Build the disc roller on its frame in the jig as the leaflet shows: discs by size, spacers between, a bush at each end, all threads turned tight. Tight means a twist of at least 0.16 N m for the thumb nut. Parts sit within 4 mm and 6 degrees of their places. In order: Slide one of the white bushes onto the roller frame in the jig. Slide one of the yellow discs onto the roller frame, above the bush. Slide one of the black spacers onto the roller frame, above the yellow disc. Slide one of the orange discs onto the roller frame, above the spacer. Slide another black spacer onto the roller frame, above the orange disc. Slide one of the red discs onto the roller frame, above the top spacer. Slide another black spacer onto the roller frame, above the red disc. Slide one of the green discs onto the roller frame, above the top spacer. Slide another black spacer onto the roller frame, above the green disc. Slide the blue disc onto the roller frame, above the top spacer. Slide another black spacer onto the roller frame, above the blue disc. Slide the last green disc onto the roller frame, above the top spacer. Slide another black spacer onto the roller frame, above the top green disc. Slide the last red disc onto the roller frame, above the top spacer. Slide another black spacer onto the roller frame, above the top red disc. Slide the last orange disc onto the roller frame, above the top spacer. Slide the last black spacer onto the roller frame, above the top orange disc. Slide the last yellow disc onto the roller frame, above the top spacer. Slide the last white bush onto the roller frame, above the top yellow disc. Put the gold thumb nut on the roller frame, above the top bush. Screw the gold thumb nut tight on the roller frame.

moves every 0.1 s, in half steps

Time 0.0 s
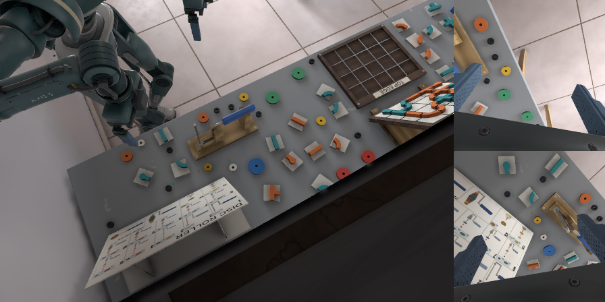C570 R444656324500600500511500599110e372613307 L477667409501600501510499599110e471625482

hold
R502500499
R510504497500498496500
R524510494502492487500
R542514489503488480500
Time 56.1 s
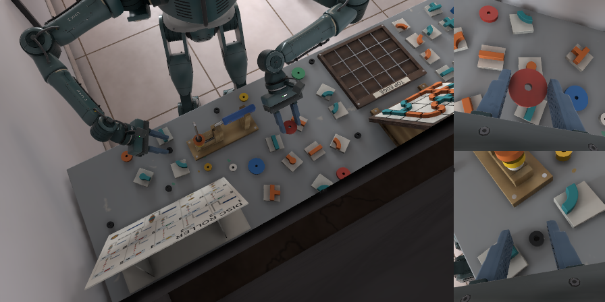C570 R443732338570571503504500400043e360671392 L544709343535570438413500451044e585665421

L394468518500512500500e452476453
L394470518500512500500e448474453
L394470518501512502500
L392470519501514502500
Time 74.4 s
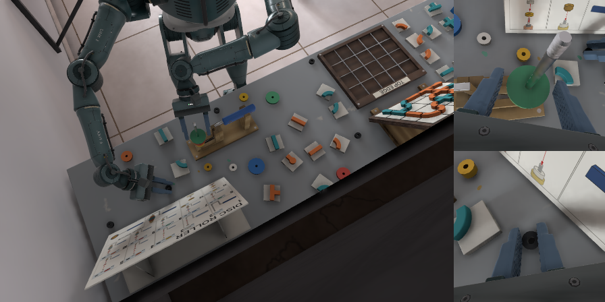C570 R447740302571571497496500400020e390682373 L472717339515571431402500478061e534660395

R507448517500498500500 L506460545500516500500
R514442531 L521452543498528501500
R523438542500496500500 L542462528498534501500e589468527
R525436548 L558474508500536500517e600478535
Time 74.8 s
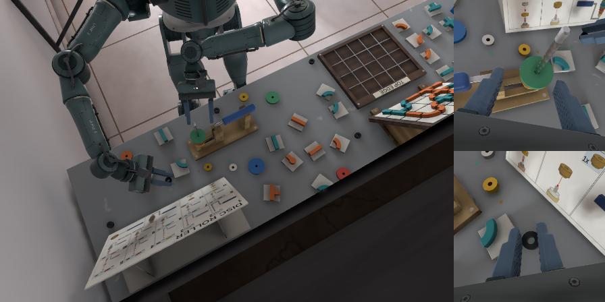C570 R450728307571571498497500400020e382674376 L476709348503570429400500495061e546654398

R524438550500496500500 L573492484500536500500e607494543
R525438552 L582502468500536500500
R526438554500496500500e472456519 L587514454500534500500
R525438552500496500500 L585520446500532500500
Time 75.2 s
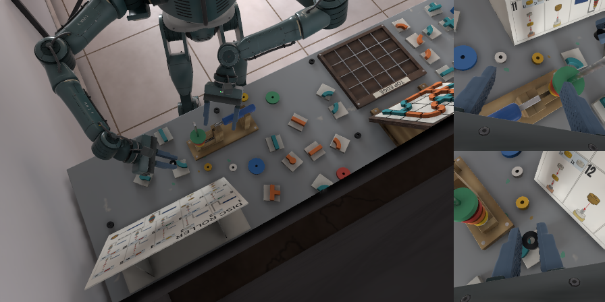C570 R456715318571571499499500400020e375666380 L492709342485571431402500520078e568655408

R524438550 L583526438500530500500
R524438550502496499500 L576530435500528500500
R527436551 L573540432500530500500
R527438551500496500500 L567548435498530501500
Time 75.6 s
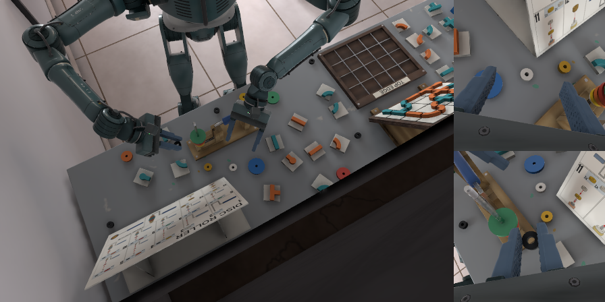C570 R461702329571571501502500400020e371659383 L509716328471571436409499541078e578661414

R526444549500496500500 L558560447497530499500
R523448547500496500500 L547572461497528499500
R519458535 L533570480497522499500
R514468526500498500500 L520558496499516498500
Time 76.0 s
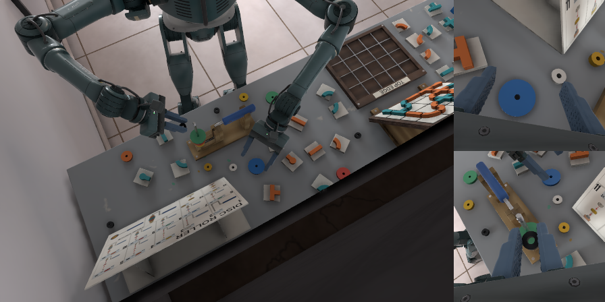C570 R466692338571571503504500400020e370654386 L519729320459571442418499557078e579672414

R508482516 L508534502
hold
hold
L500500500500500500500
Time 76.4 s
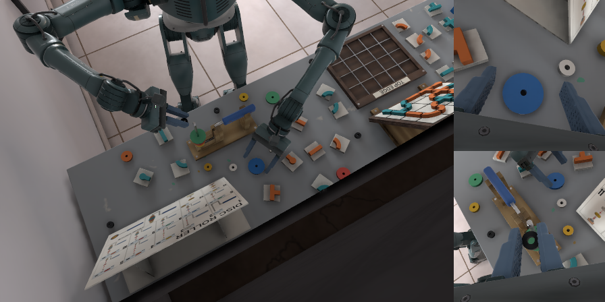C570 R467689340571571503505500400020e370653386 L520734320457571444420500560078e579675414

hold
hold
R514500501e511490494 Le501494497
R528500501e519488490
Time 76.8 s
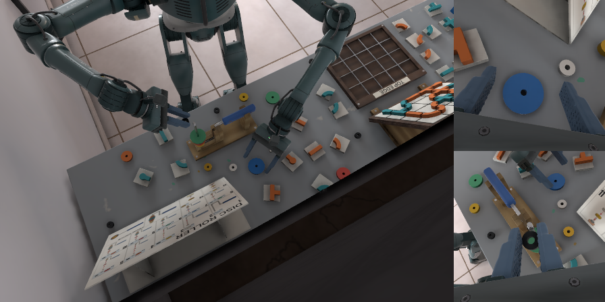C570 R469689341571571503505500400020e370652386 L520734320457571444420500560078e579675414

R533500503e523490488
R528504501
R518504500
R509506500
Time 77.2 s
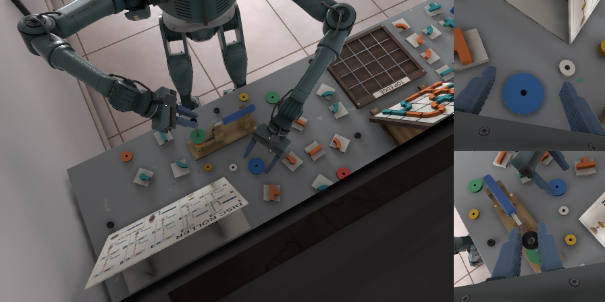C570 R474690341571571503504500400020e374651384 L520734320457571444420500560078e579675414

R503512501
R501520502
R498516501
hold
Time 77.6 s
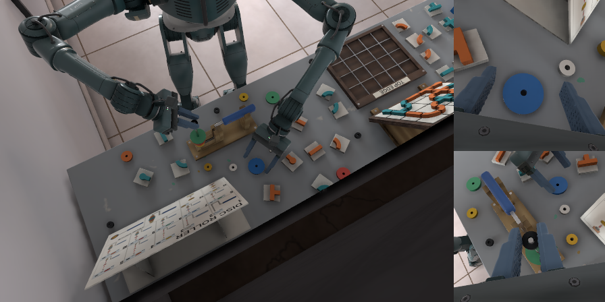C570 R474693341571571503504500400020e374652383 L520734320457571444420500560078e579675414

hold
hold
R500518500 L500506500
R500540500 L500514500
R500562500 L500520500
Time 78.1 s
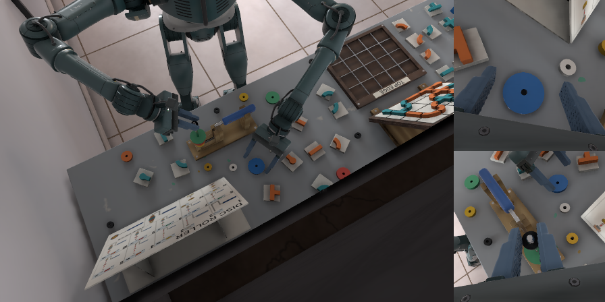C570 R474697341570571503505500400020e374653383 L520735320457571444420500560078e579675414

R500574500 L500522500
R499574503e502526492 L502522499
R498566501e502520495 L502522499
R500550500 L500518500
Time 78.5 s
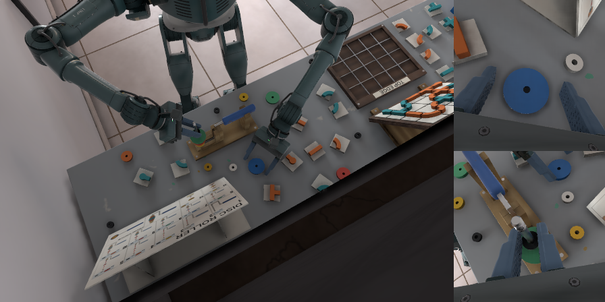C570 R474711341571571503505500400020e374659381 L520740320457571444420500560078e578678413

R500536500 L500514500500500500493
L500510500
R500504500 L500508500
hold
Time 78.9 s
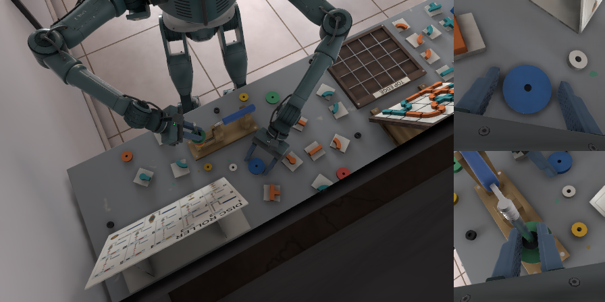C570 R474716341571571503504500400020e375661381 L520742320457571444420500561071e578679413

R500502500
R500502500500500500512 L500500500500500500475
hold
hold
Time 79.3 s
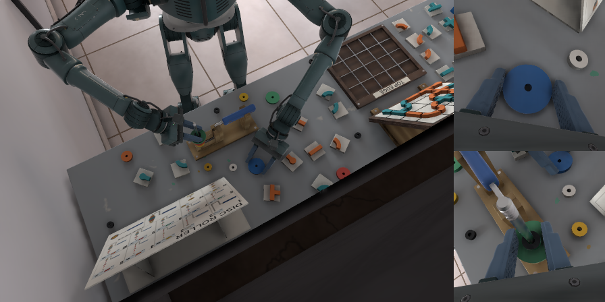C570 R474716341571571503504500400032e375661381 L520742320457571444420500561057e578679413

hold
R498498501 L500496500
R484490499 L500476500500498500500
R464484496500500500511 L497450499500496500500
